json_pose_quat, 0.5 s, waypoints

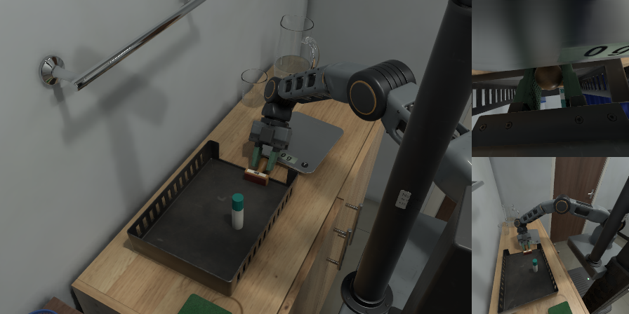R 232 507 27, -64 -7 -76, 10 -100 1, 30. Camera -530 173 821, 64 35 -68, 48 -88 0
{"arm": {"position": [0.232, 0.507, 0.027], "rotation": [0.020, 0.938, 0.044, -0.343], "gripper": 0.030}}

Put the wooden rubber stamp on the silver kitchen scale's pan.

{"arm": {"position": [0.231, 0.507, 0.059], "rotation": [0.018, 0.941, 0.044, -0.335], "gripper": 0.000}}
